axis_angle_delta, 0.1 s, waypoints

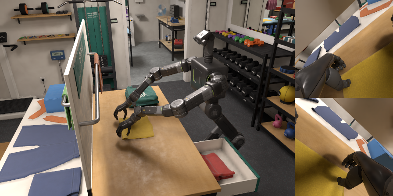R 663 -148 832, 14 0 -99, 99 -1 14, 40, tips 15 19 124, 21 75 125, 4 75 125, -12 75 122, -28 77 110. L 669 87 833, 14 0 -99, -99 2 -14, 40, tips 15 -19 125, 21 -74 125, 4 -74 125, -12 -75 122, -28 -77 109. Base. Camera 780 1541 1837, -18 -88 -44, -98 22 -3

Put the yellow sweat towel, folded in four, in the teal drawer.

right position: 0.1 0.2 0.1; rotation: -0.10 -0.99 0.07 0.3; gripper: 4.0; thumb: 0.0 0.0 0.0; index: 0.0 0.0 0.0; middle: 0.0 0.0 0.0; ring: 0.0 0.0 0.0; little: 0.0 0.0 0.0
left position: 0.1 0.2 0.0; rotation: 0.00 -1.00 -0.01 0.6; gripper: 4.0; thumb: 0.0 0.0 0.0; index: 0.0 0.0 0.0; middle: 0.0 0.0 0.0; ring: 0.0 0.0 0.0; little: 0.0 0.1 0.0
base: 0.0 0.0 0.0
